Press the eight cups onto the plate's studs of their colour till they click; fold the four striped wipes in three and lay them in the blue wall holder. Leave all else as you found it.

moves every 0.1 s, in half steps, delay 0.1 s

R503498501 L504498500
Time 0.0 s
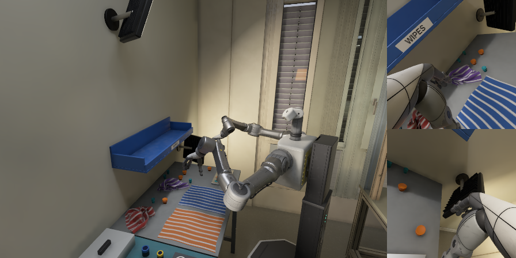C516 R543664662500600500424500565104t509490633i525612635m507613635r489613631e630634697 L500656553500600500576500435104t509510633i525388635m507387635r489387631e549639460

R505498502
R508498503 B500501501
R511498506 L502496499 B500502502
R513498510500502500500 B501504504
R517498515 B501505505
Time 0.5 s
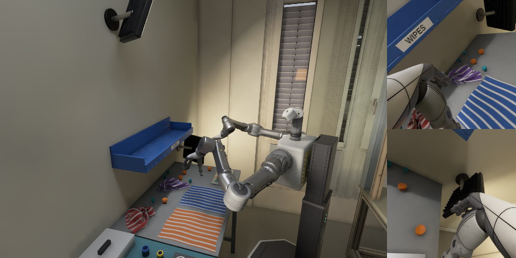C516 R543664662500600500424500565104t509490633i525612635m507613635r489613631e630634697 L500656553500600500576500435104t509510633i525388635m507387635r489387631e549639459

R518498518500502500500 B501506506
R522498521500504500500 B501506506
R528498525 B501508508
R530498527500504500500 L504498500 B501509509
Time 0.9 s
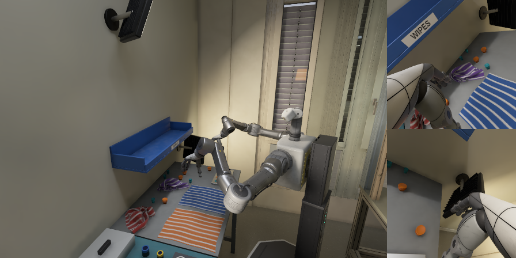C516 R543664662500600500424500565104t509490633i525612635m507613635r489613631e629634698 L498656548500600500577500436104t509510633i525388635m507387635r489387631e548639456

R533498528500504500500 B501510510
R534498532500504500500 B502511510
R538498537500504500500e536510523 B502512512
R540498538500506500500 B502512513
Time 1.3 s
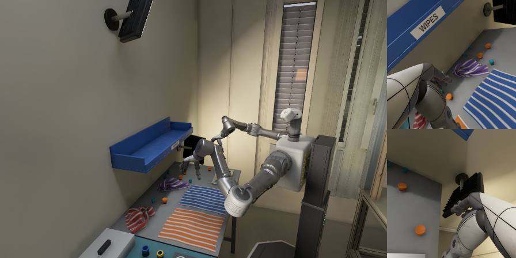C516 R543664662500600500424500565104t509490633i525612635m507613635r489613631e629634699 L495656541500600500579500439104t509510633i525388635m507387635r489387631e548639450

R542500540500506500500 B502513513
R547498543500506500500 B502514514
R547498545499506498500 B502515515
R549498547499506498500 B502516515
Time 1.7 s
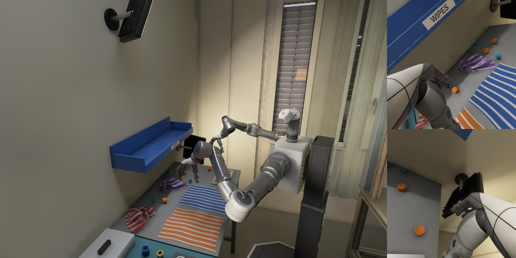C516 R543664662499600500424500565104t509490633i525612635m507613635r489613631e629635699 L492656531500600500581500442104t509510633i525388635m507387635r489387631e549639442

R551498549500506500500 B502516516
R553500549500506500500e558504524 B502517516
R553498551500508500500e559506524 B502517517
R554498553500508500500e560506523 B503517517
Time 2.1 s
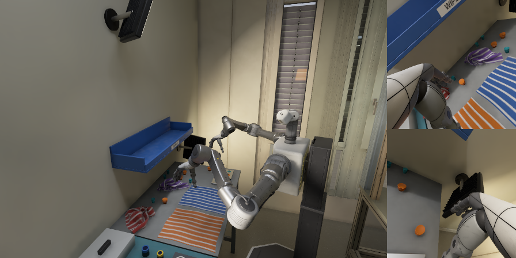C516 R543664662500600500424500565104t509490633i525612635m507613635r489613631e630634699 L489656518501600500584500445104t509510633i525388635m507387635r489387631e549639432

R555500552499508498500 B503517518
R555500554500508498500 B503518518
R556498554500506500500 B502518518
R557496553502506500500 B502518517
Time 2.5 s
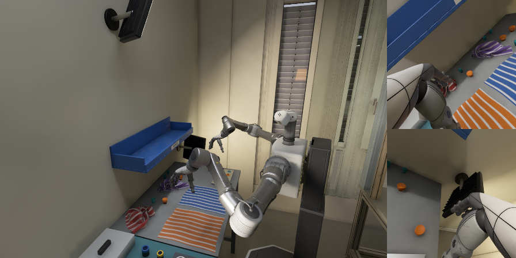C516 R543664662500600500425500566104t509490633i525612635m507613635r489613631e630634697 L486656505500600500586500450104t509510633i525388635m507387635r489387631e551639421

R556498554500508500500 B502518517
R555498552500508498500 B503518517
R555500553500508498500 B503517518
R554500552500508500500 B502517518
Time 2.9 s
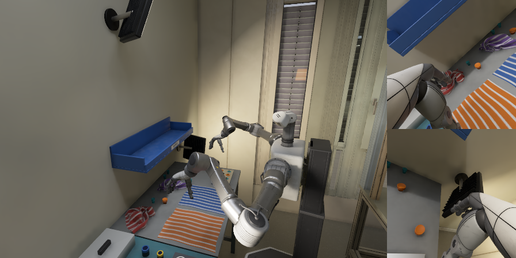C516 R544663662500600500425500566104t509490633i525612635m507613635r489613631e633632694 L483656490500600500589500454104t509510633i525388635m507387635r489387631e552639410

R553498552500506500500 B502517517
R554498549500506500500 B502517516
R551498546500506500500 B502516516
R546500547500506500500 B502515515
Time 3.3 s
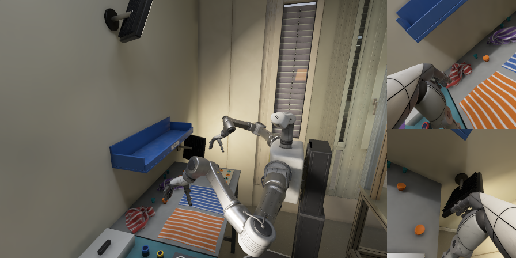C516 R544663662500600500424500565104t509490633i525612635m507613635r489613631e637629690 L482656476500600500591500458104t509510633i525388635m507387635r489387631e555639400

R545500545500506500500 B503515514
R545498544500506500500 B502514514
R542498540500506498500 B502513514
R539498537500506500500 B502512513
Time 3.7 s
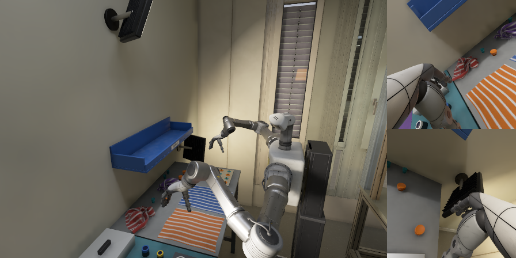C516 R543664662500600500424500565104t509490633i525612635m507613635r489613631e641624685 L481656465500600500593500462104t509510633i525388635m507387635r489387631e557639391

R537498536500506500500 B502512511
R534500532500504500500 B501511510
R532500528500504500500 B501510510
R529498525500504500500 B501509509
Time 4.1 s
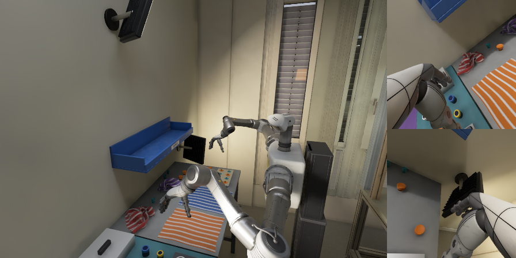C516 R543664662500600500425500566104t509490633i525612635m507613635r489613631e643619680 L481656455500600500594500466104t509510633i525388635m507387635r489387631e559639384

R525498523 B501508508
R521498521500502500500 B501506506
R518500518 B501505505
R514500514500502500500 B501504504
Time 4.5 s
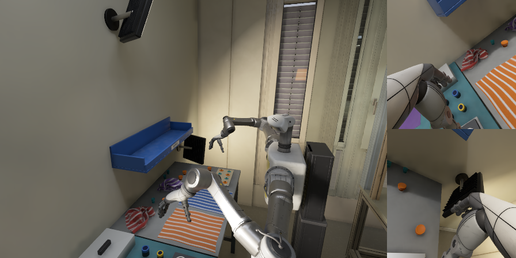C516 R543664662500600500424500565104t509490633i525612635m507613635r489613631e645614676 L481656448500600500595500468104t509510633i525388635m507387635r489387631e561639380

R512498510500502500500 B501503503
R508498506 B500502502
hold
hold
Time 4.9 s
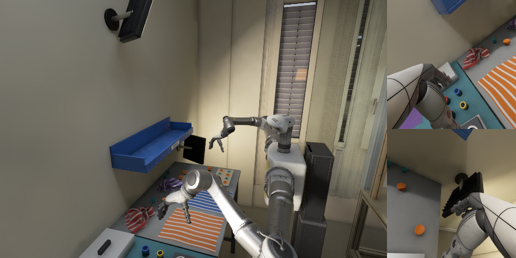C516 R543664662500600500424500566104t509490633i525612635m507613635r489613631e646612674 L481656446500600500595500469104t509510633i525388635m507387635r489387631e561639378

R504498500
hold
hold
hold
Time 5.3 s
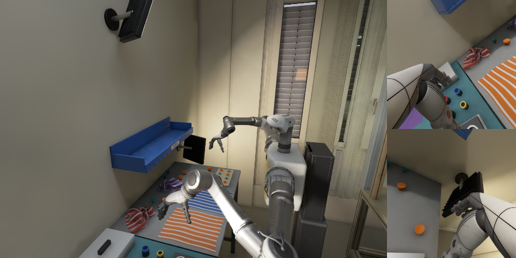C516 R544664662500600500424500565104t509490633i525612635m507613635r489613631e646611673 L481656446500600500595500469104t509510633i525388635m507387635r489387631e561639378

hold
R502500500 L502492500
Re496494502 L502484500e498484500
Re496486502 L502478500e500476500
Re496480504 L504472498e500470500
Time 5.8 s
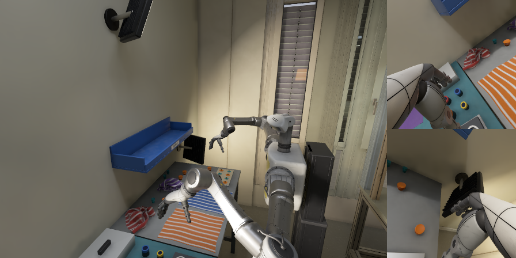C516 R544664662500600500424500566104t509490633i525612635m507613635r489613631e646611674 L481654446500600500595500469104t509510633i525388635m507387635r489387631e561638378

Re496482504 L504468498e500468500
Re496478504 L502462500e498462500
Re494478504 L502460500e498458500
Re494476504 L502456500e498456500
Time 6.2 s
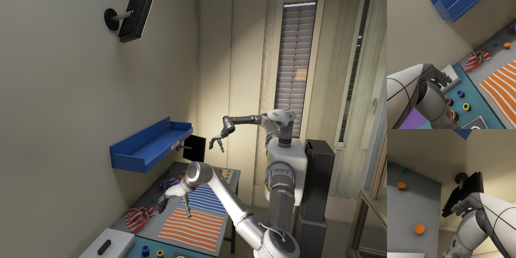C516 R544664662500600500424500566104t509490633i525612635m507613635r489613631e646606674 L481647446500600500595500469104t509510633i525388635m507387635r489387631e561631378

Re494480504 L502456498e498456500
Re494482504 L502456498e498458500
Re494482504 L502458500e498458500
Re494482504 L504462500e498462500
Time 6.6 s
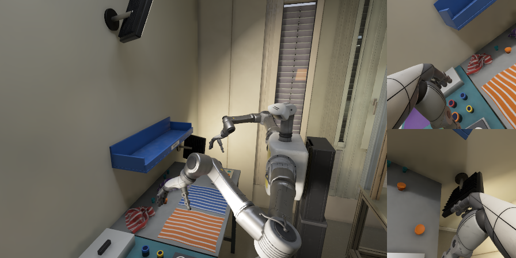C516 R544664662500600500424500565104t509490633i525612635m507613635r489613631e645601675 L481638446500600500595500469104t509510633i525388635m507387635r489387631e561623378

Re494484504 L504466500e498466500
Re494486504 L502472500e500470500
R502496500 L502480500e500474500
L502488498
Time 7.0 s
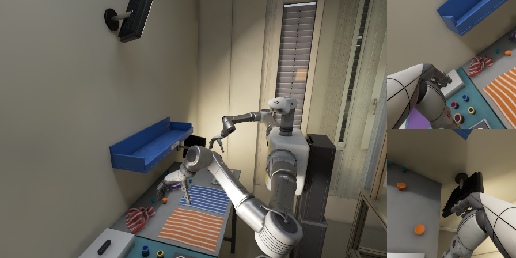C516 R544664662500600500424500565104t509490633i525612635m507613635r489613631e644597675 L481631446500600500595500469104t509510633i525388635m507387635r489387631e561616378

L502494498
hold
hold
hold
E497502
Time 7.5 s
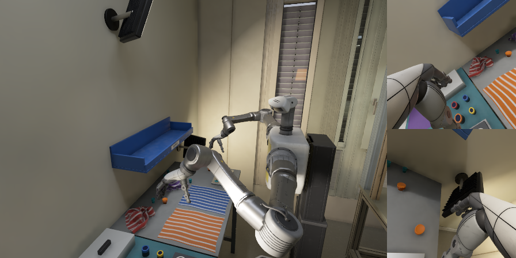C516 R544664662500600500424500565104t509490633i525612635m507613635r489613631e644597675 L481631446500600500595500469104t509510633i525388635m507387635r489387631e562614378

L504498500 E480510
E455523
E434534
E431536
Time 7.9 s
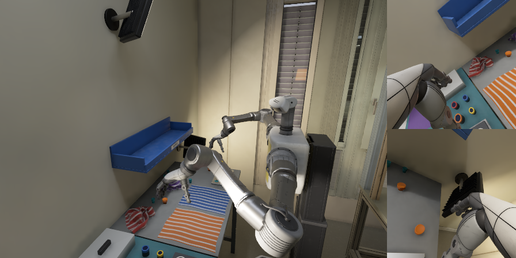C516 R544664662500600500424500565104t509490633i525612635m507613635r489613631e644596675 L481631446500600500595500469104t509510633i525388635m507387635r489387631e562614378

E450526
hold
hold
hold
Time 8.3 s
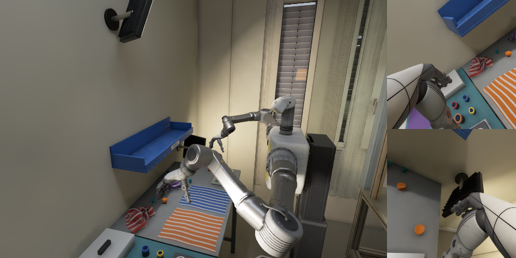C516 R544664662500600500424500565104t509490633i525612635m507613635r489613631e644596675 L481631446500600500595500469104t509510633i525388635m507387635r489387631e562614378

hold
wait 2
R497508497500496500500t500501500i500499500m500498500r500498500
R492520494500490500500t501505501i500495501m500495500r500495500
R485532492500486500500t501508500i500492500m500492500r500492500 L502498499
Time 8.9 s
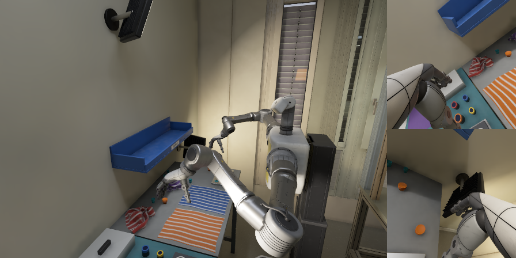C516 R543665662500600500423500564104t509491633i525611635m507612635r489612631e644597676 L481631446500600500595500469104t509510633i525388635m507387635r489387631e562614378

R480540492500482500500t502510500i500490500m500490500r500490500
R478544491500480500500t502510500i500490500m500489500r500490500
R478544491501480502500t502510500i500491500m500489500r500490500
R479542488501482502500t502510500i500490500m500489500r500490500
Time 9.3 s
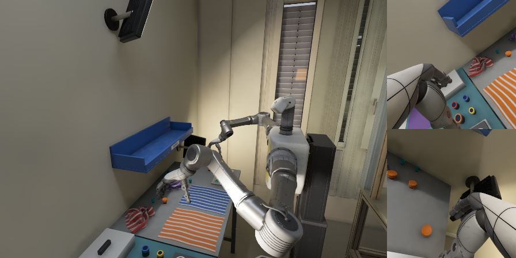C516 R538673660501600500415501553079t511503634i525598636m506599635r489599631e641603676 L481631446500600500595500469104t509510633i525388635m507387635r489387631e562614378

R480542490499482503500t501505500i500496500m500495500r500495500
R478542491501480502500t501504500i500496500m500496500r500495500
R478542491501480502500t500505500
R480538490500482500500t501517499i500491499m500495499
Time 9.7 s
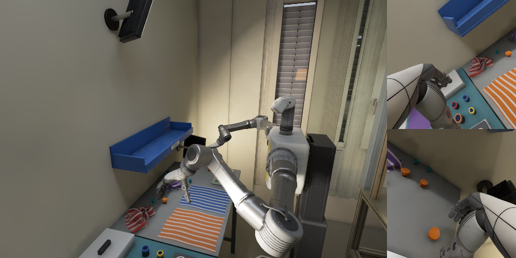C516 R533683658500600500409500541063t512511634i525591636m506590635r489591631e637611677 L481631446500600500595500469104t509510633i525388635m507387635r489387631e562614378

R483532493498486501500t500501500i500499500m500499500
R487524494501488502500i500501500
R492516496501492502500
R497508497
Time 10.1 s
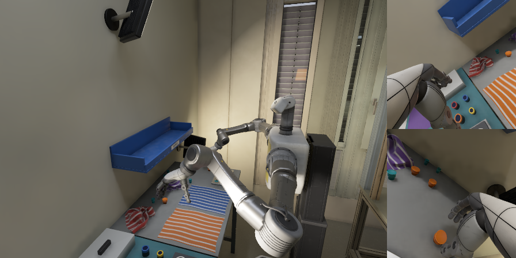C516 R530689657500600500405500532057t513515634i525588635m506589635r489590631e634616676 L481631446500600500595500469104t509510633i525388635m507387635r489387631e562614378

hold
hold
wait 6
R504496499
hold
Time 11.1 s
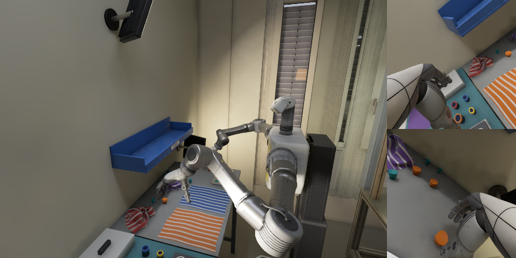C516 R529690657500600500405500531059t513514634i525589635m506589635r489590631e634617676 L481631446500600500595500469104t509510633i525388635m507387635r489387631e562614378

hold
hold
R503506501t501504500i500496500m500496500r500497500
R503514503t501505500i500495500m500495500r500495500
R506524504i500495500m500495500r500495500
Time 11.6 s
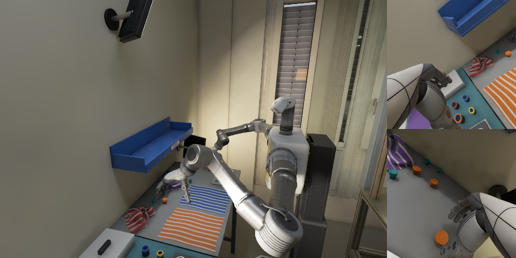C516 R530691657500600500405500531055t513515634i525587635m506587635r489588631e634617676 L481631446500600500595500469104t509510633i525388635m507387635r489387631e562614378

R506528504t501510499i500495499
R505532503t500500501i500499500
R504532501t500505500i500496500m500498500
R504528501t499496501i500501501m500499500
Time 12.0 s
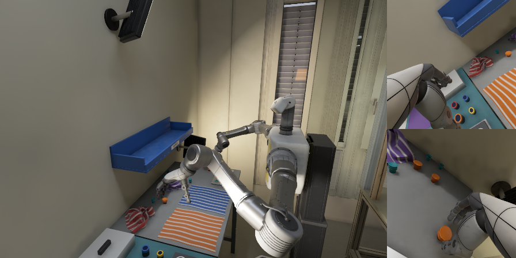C516 R530697658500600500405500531046t514521634i525582635m506583635r489584631e634620676 L481631446500600500595500469104t509510633i525388635m507387635r489387631e562614378

R503524501t500498500i500501500m500501500
R502518499m500501500
R502512499
R502506499
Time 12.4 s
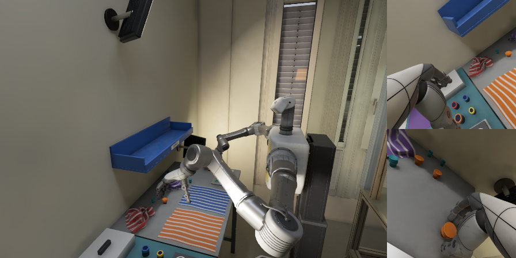C516 R530702658500600500405500531048t513519634i525583635m506583635r489584631e634623676 L481631446500600500595500469104t509510633i525388635m507387635r489387631e562614378

hold
hold
hold
R502496499500498500500t501504500i500497500m500496500r500496500
Rt501507500i500493500m500493500r500493500
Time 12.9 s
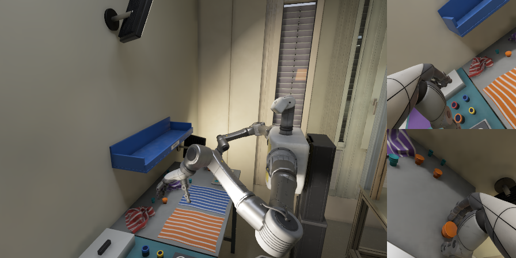C516 R530702658500600500405500531048t513519634i525583635m506583635r489584631e634624675 L481631446500600500595500469104t509510633i525388635m507387635r489387631e562614378

Rt502510500i500491500m500490500r500490500
Rt502511500i500490500m500490500r500490500
Rt500503500i500498500m500499500r500494500
Rt501517495i499491498m500495498r500496500
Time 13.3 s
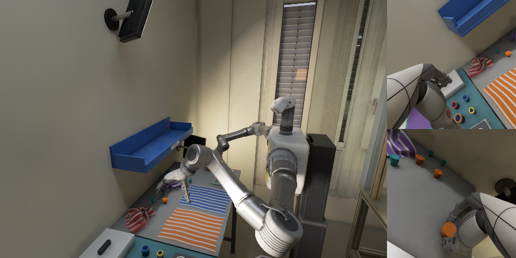C516 R530702658500600500405500530028t515529634i525573635m506573636r489572631e634624676 L481631446500600500595500469104t509510633i525388635m507387635r489387631e562614378

Rt503533487i498483494m500491496
Rt505541481i497476491m500486495
Rt504537482m500486494r500499500
Rt504536483i498473490m499484494r500497500
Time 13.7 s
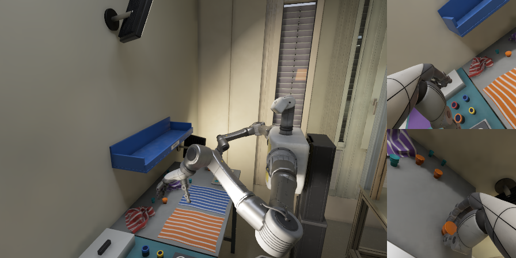C516 R530702658500600500405500530020t516536632i524572635m507572635r489570631e634624676 L481631446500600500595500469104t509510633i525388635m507387635r489387631e562614378

R502496499t503534484i498472490m499484494
R502486499t503533484i497473489r500497500
R502472499t502531486i496476491m500488496
R504458499500502500500t501527488i498479492m500490496
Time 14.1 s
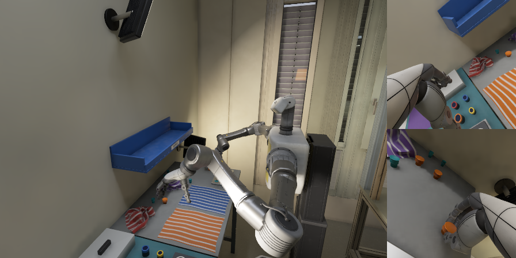C516 R530700658500600500405500530015t517538632i525569635m506568634r489566631e634623676 L481631446500600500595500469104t509510633i525388635m507387635r489387631e562614378

R506452498t501524490i498481493m500491497
R517454494t500520492i497485495m500492497
R532464489t499517494i497487496m500493498
R546480487t499515495m500494498
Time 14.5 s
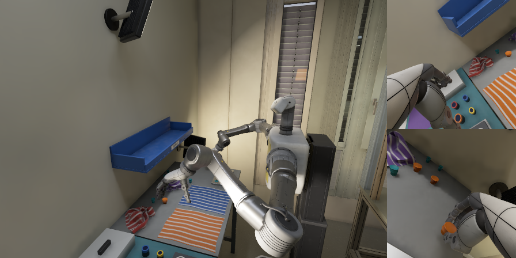C516 R533692657500600500405500531016t517537632i525570635m506568635r489566631e635617676 L481631446500600500595500469104t509510633i525388635m507387635r489387631e562614378

R552494485t498514496
R554500484t498514496i499488496m500495498
R553500482t498514495
R553500482t498514496i499490497m500496499
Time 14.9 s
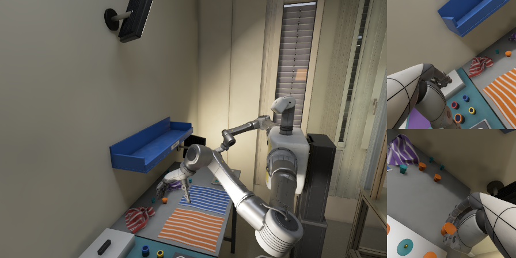C516 R543690654500600500405500531018t516535633i525569635m506568635r489566631e643610676 L481631446500600500595500469104t509510633i525388635m507387635r489387631e562614378

R554500484t498514495
R548504486t498516494i498489496m500496498
R540508489t498516495
R525512492t498517495
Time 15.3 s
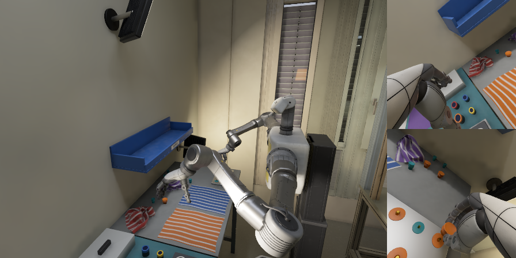C516 R553691651500600500405500531018t516534633i525569635m506568635r489566631e649604675 L481631446500600500595500469104t509510633i525388635m507387635r489387631e562614378

R510514499t499522492i498486495m500494497
R502510499t499525491i498484495m500493497
R502504499t499525491
Rt499526490i497483494m501492497
